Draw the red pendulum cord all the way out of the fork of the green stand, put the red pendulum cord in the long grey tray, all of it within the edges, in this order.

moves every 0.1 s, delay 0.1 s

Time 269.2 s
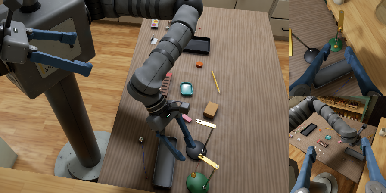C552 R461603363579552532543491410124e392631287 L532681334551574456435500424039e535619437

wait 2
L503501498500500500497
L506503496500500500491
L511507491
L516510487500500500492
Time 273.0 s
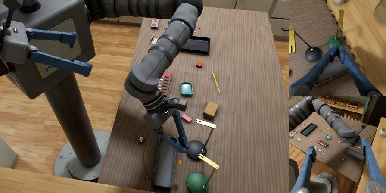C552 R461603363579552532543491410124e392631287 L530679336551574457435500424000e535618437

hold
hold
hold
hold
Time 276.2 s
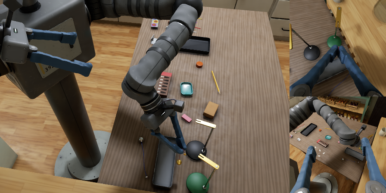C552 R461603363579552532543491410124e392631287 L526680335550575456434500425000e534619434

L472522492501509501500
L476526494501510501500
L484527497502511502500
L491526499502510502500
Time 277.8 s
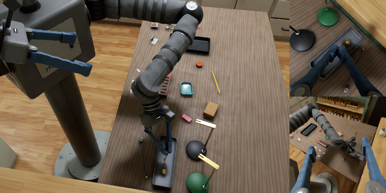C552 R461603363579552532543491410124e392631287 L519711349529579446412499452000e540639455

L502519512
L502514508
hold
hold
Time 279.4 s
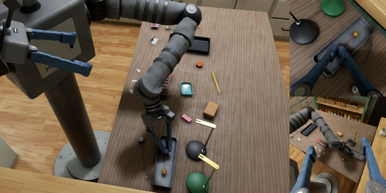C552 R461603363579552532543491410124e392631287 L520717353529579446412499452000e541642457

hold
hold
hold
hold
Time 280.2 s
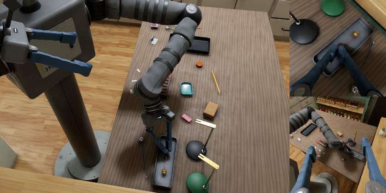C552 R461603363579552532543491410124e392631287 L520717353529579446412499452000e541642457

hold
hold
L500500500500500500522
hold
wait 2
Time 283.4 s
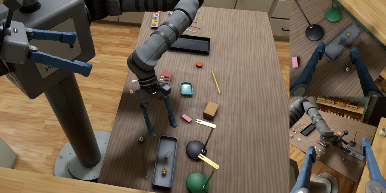C552 R461603363579552532543491410124e392631287 L515693361529580447412500452070e541626465

done
